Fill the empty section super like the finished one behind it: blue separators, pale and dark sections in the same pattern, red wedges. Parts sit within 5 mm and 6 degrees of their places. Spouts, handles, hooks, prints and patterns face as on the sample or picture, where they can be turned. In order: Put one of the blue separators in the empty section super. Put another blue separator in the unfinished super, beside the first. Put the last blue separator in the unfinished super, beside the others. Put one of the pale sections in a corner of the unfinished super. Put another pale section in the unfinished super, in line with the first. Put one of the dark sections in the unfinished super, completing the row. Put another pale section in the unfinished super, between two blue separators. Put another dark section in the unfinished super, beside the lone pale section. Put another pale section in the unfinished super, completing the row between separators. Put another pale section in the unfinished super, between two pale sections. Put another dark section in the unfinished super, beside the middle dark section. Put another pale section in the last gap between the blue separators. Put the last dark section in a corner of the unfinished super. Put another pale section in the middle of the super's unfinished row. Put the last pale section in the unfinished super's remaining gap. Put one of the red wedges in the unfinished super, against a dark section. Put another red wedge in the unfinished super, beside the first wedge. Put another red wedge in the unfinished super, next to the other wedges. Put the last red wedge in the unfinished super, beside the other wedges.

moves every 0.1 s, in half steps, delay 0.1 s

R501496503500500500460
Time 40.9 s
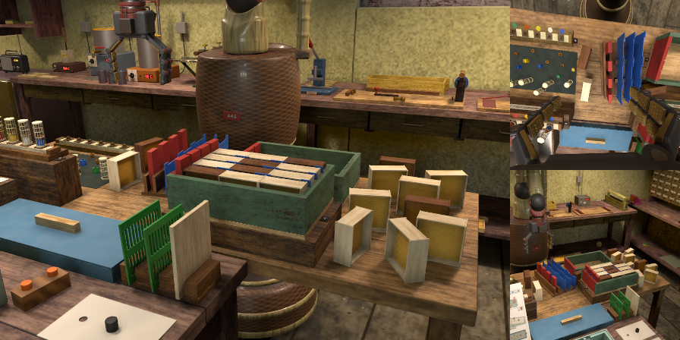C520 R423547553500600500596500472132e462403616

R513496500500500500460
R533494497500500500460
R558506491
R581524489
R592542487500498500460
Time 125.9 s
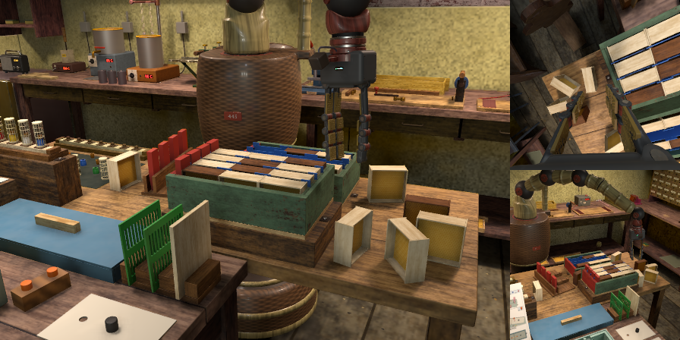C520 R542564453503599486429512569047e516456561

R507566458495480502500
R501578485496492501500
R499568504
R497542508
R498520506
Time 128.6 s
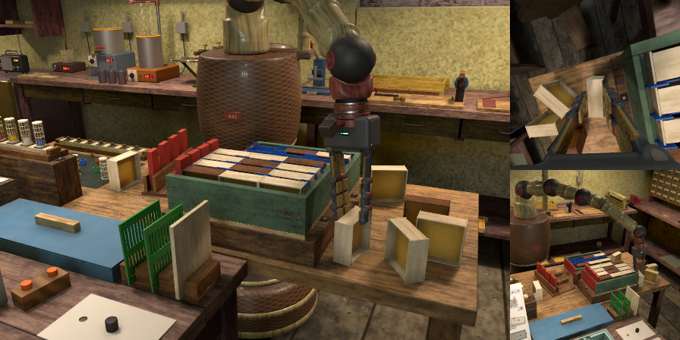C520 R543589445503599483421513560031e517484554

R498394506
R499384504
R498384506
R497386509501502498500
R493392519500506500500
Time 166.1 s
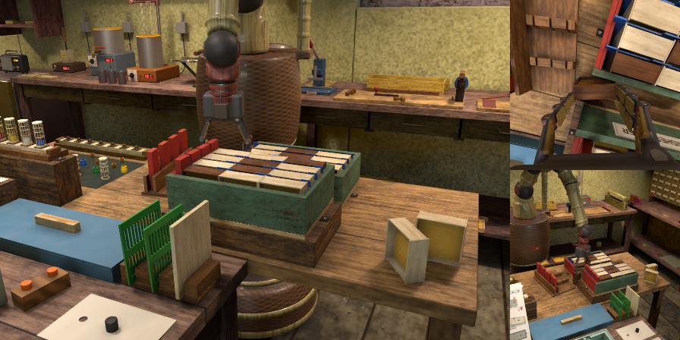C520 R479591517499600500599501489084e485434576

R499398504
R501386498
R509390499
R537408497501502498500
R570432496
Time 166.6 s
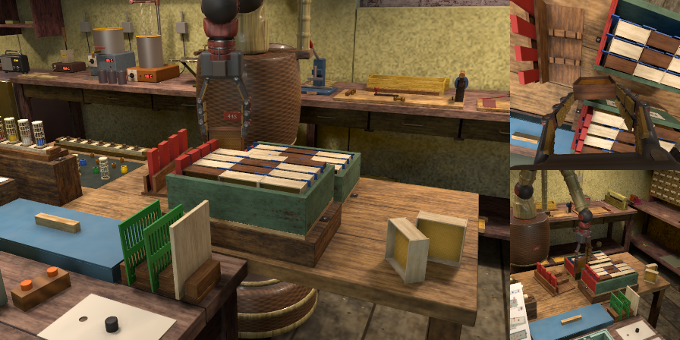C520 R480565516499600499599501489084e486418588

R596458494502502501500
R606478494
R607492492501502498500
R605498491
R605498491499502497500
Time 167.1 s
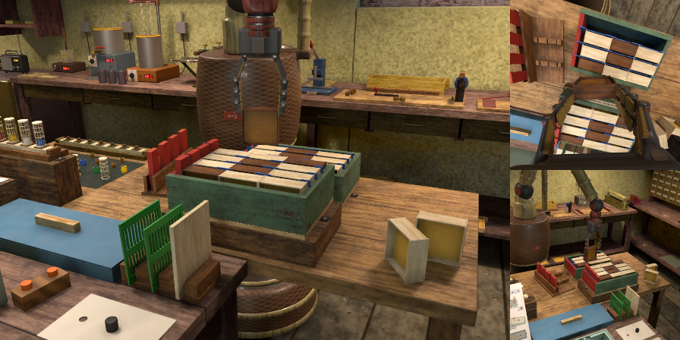C520 R504556514499600500599501487084e498414591

R607500492
R607502492500502500500
R608502490500504500500
R608502490
R606500490499502497500
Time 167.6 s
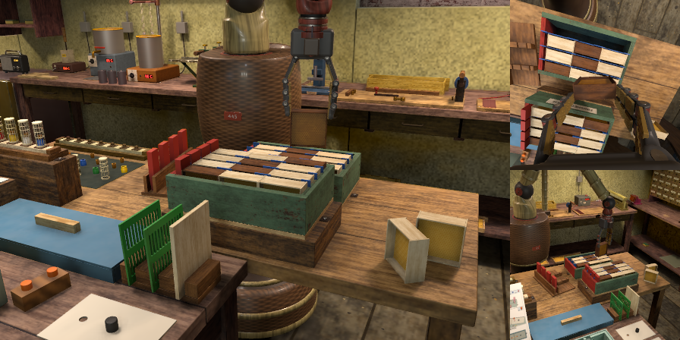C520 R533557511498600501599502485084e512419588

R605500491
R605502491499502497500
R605508491
R603518493499502497500
R594536494
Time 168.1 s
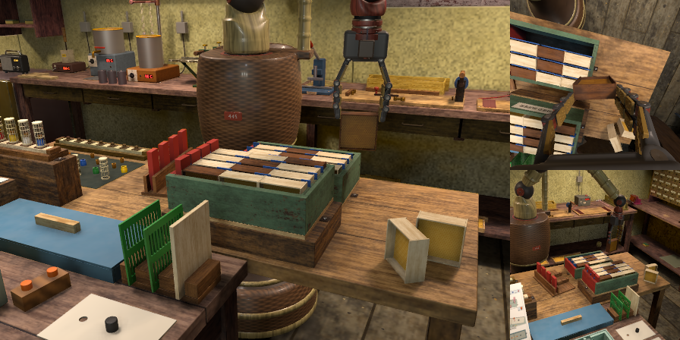C520 R561558508499600500599501483084e527426585

R577556494501502498500
R546582497
R517598500
R499598504
R492586504496500499500
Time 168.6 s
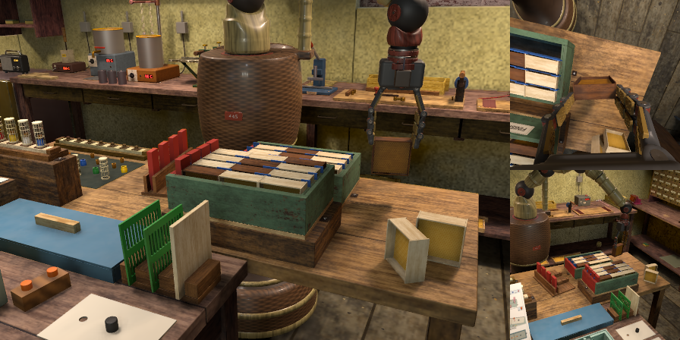C520 R579576506499600501598501482084e538442579

R495560502
R497536503
R497518503
R497510503500500500515
R497502501
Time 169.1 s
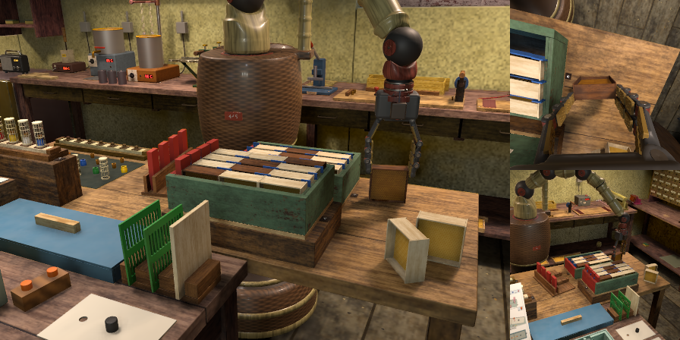C520 R578592506499600500598501482084e540452576

hold
hold
hold
hold
hold
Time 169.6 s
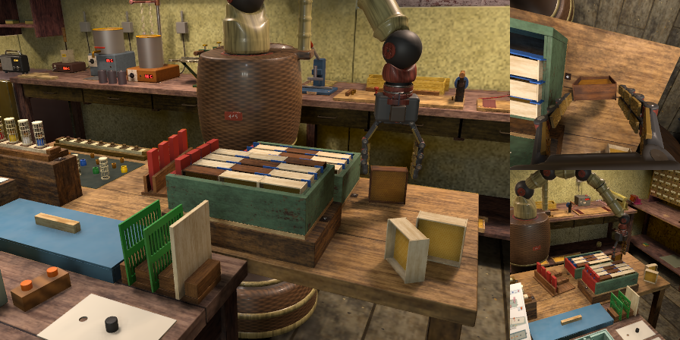C520 R578593506499600500598501482100e540452575

hold
hold
R499470502500500500460
R499446504500498500460
R499436504500486500460
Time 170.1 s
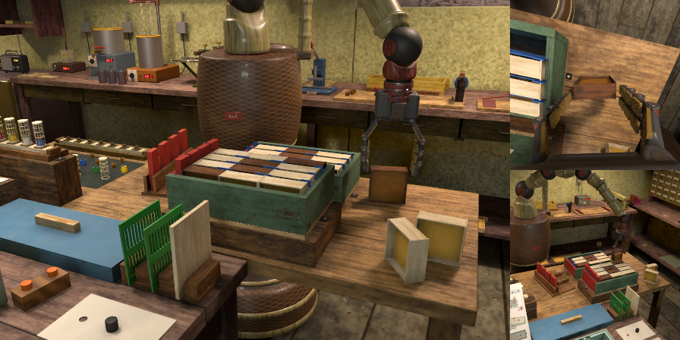C520 R578589506499600500598501482100e540451576

R497448508500474500500
R499466504500466500460
R499480504500464500460
R497490503502462501465
R497490503501462498500
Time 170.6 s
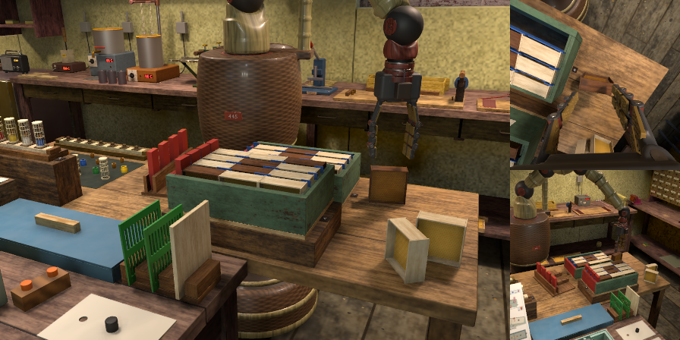C520 R578580507499600500600501508068e538444579

R496492505501462498500
R497492508500462500500
R498494506500460500500
R498496506500460500500
R498498506500462500500
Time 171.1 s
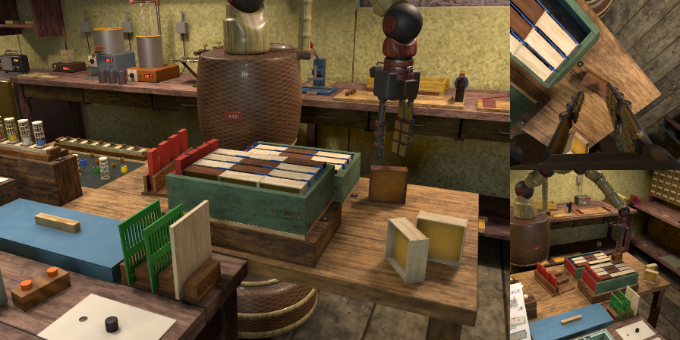C520 R577579507500600500590500543046e538443579

R498496506500462500500
R498496506500462500500
R496496505500462500500
R498498506500462500500
R498498506500460500500
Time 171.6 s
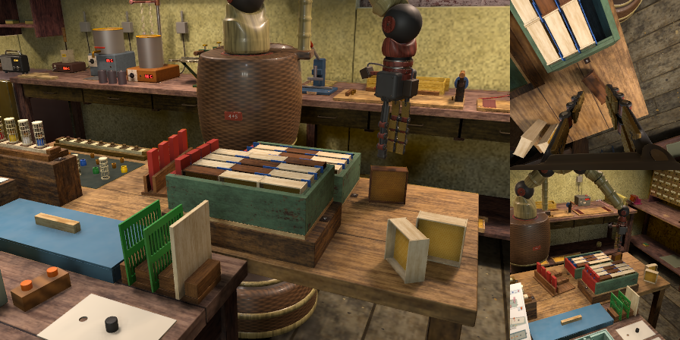C520 R577579508499600500570500571046e538442579

R498498506500460500500
R496500505501462498500
R496502505499462497500
R496502505498462499500
R498502506500464500500
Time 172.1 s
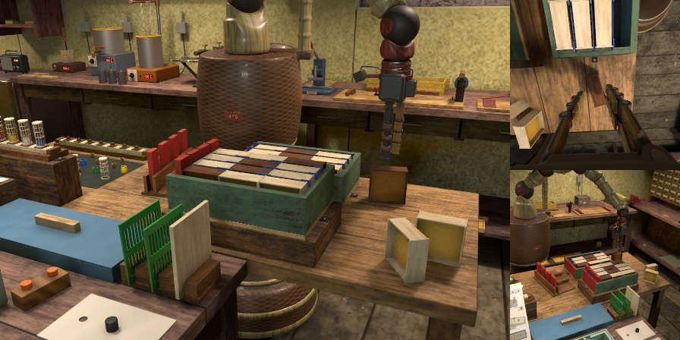C520 R577581509500600500541500591046e537442579

R501504504500468500500
R499506504500476500500
R499506504500484500500
R497504503
R497502503500498500500
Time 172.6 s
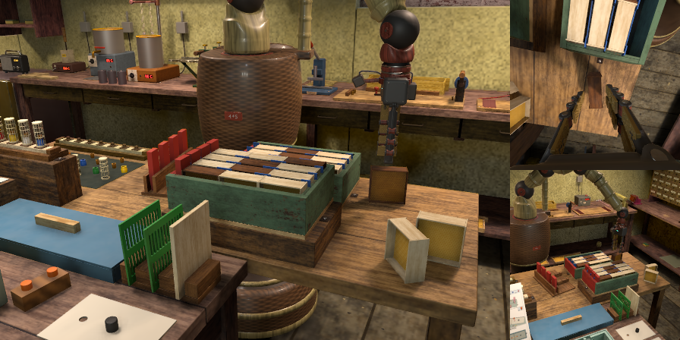C520 R577583509500600500519500598046e538443579

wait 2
R499496502
hold
R499498502
R501508503498500499500
R501520503
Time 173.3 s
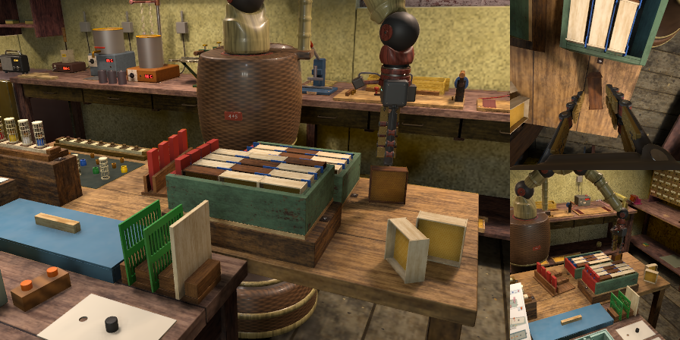C520 R577584509500600500519500598046e538444579

R501526503
R499524502500500500482
R499514502
hold
R499494502498500499500
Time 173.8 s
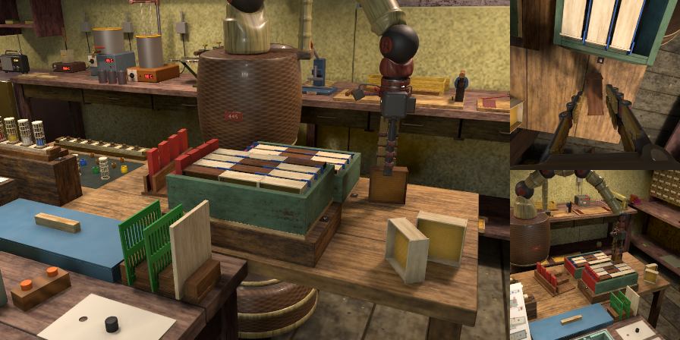C520 R577590509499600500519500598046e539449577

hold
hold
hold
hold
hold
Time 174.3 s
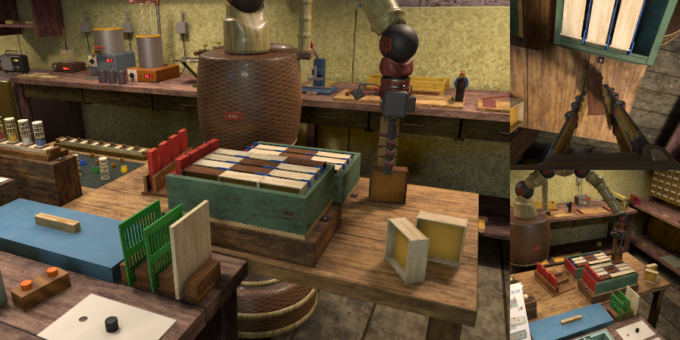C520 R577590509500600499518501598031e539448577

R497474503
R497448503
R499418502
R499404504
R499394504
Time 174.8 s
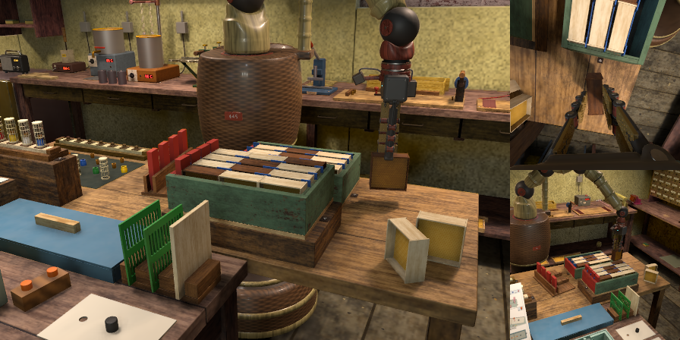C520 R577579509500600499518501598031e538442580

R492396510
R472414530502506501500
R451438552500512500500
R436468570500516500500
R430488577502518501500
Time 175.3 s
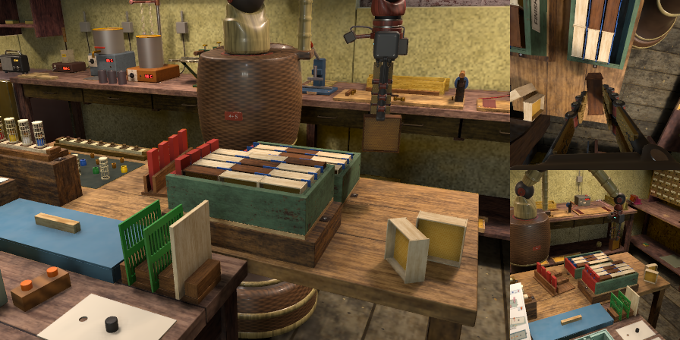C520 R570558517500600498524502597031e531425590

R429504578502518501500
R430510575502518501500
R439516569502516501500
R449516558502512501500
R464516540501508503500
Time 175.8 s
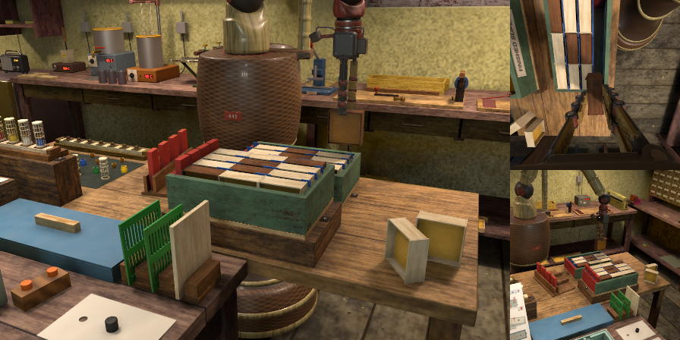C520 R553560535500600499539501592031e522414600

R478512524
R490508509500502500500
R494504506
R496500505
hold
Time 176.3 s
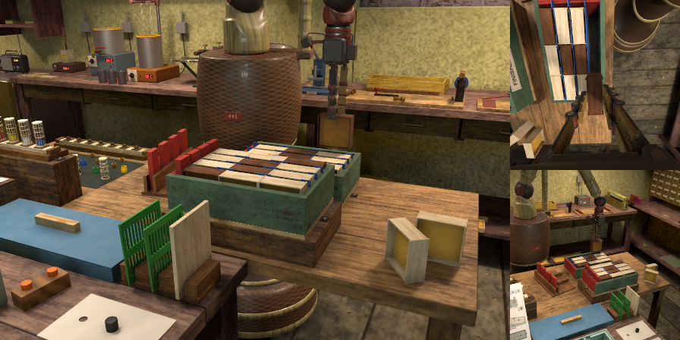C520 R549564539500600499541501591031e520413601

hold
R501502504500502500500
R502508507
R500514506
R499514502
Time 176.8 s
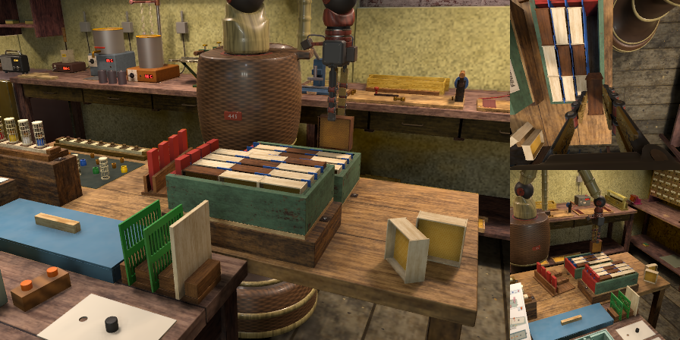C520 R550565540500600499542501591031e521414601

R496516499
R497520497
R498538499
R503552503
R505562504
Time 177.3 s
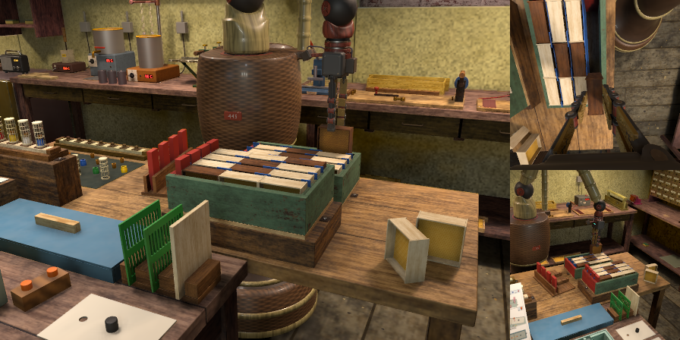C520 R549573539500600500542500591031e522418597

R506558502
R502546501
R499528502498500499512
R499512504
R499502504
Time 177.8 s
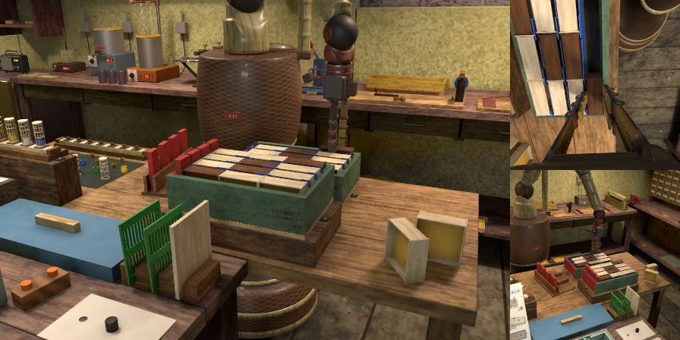C520 R551586539499600499542501591031e526427591

hold
hold
hold
hold
hold
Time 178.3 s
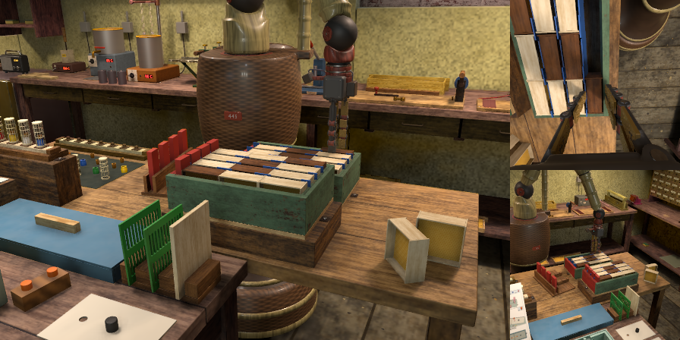C520 R551586539500600498542502591043e526428591

R499484502
R499470502
R499460502
R499462504
R499476504
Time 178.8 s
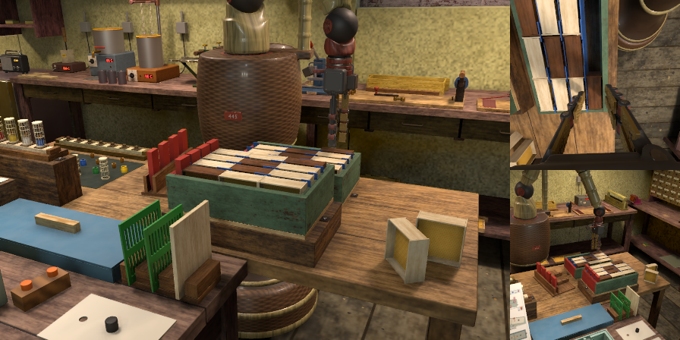C520 R551581539500600499542501591043e525425593

hold
hold
R500496500
hold
hold
B502503498
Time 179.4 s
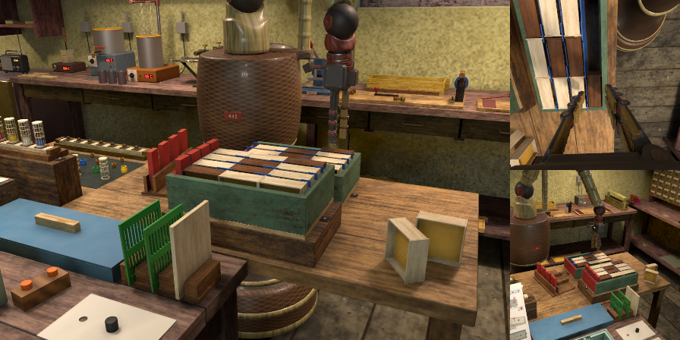C520 R551579539500600499542501591043e525423594

B507513492
B513527484
B520539477
B525547471
R500498500 B527551469
